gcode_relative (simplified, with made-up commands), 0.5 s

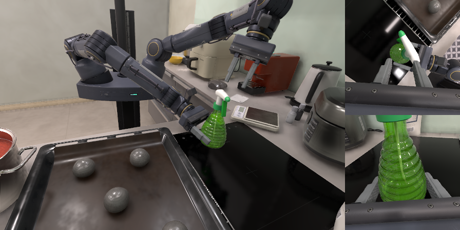R 593 350 33, 75 58 -31, 62 -79 1, 83. L 586 388 223, 19 -36 -91, -62 -77 17, 41. Camera 1063 114 375, -86 16 -48, 15 99 6

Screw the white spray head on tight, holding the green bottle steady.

T1 G91 G1 X0.0 Y0.0 Z0.0 A0.0 B0.0 C0.0 S78.7
T2 G91 G1 X1.7 Y-24.9 Z-1.8 A9.0 B7.0 C16.5 S40.8
